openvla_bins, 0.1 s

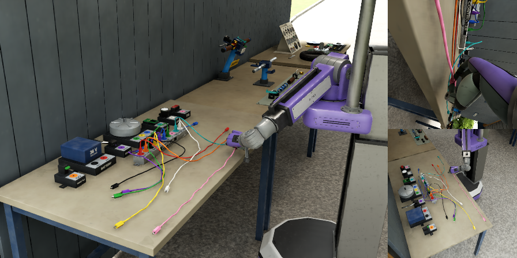R 203 83 1931, 31 27 91, -90 -24 37, 0, tips 17 35 104, 19 61 104, 7 33 74, -8 30 67, -17 31 60. Base. Camera 805, 1 -93 -37

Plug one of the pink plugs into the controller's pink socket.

127 125 127 128 128 128 1 128 129 128 128 127 128 128 128 127 128 128 127 128 128 127 128 128 128
